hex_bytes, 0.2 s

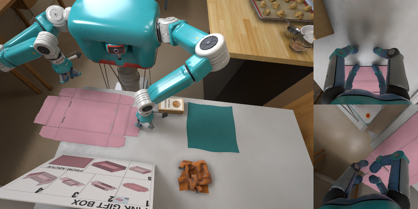R -412 649 490, 1 100 1, -13 1 -99, 6, tips 0 0 123, 19 0 91, 0 19 91, -19 0 91. L -20 716 279, 1 100 0, 61 -1 -79, 50, tips 0 32 123, 32 0 123, 0 -32 123, -31 0 123. Base. Camera 1488, 4 88 47, 100 -5 0

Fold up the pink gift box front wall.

800800800800800800F3D8008008008008008008008008008008008007C37CD7FF80080080098D800800800800800800800800800800800800800800800
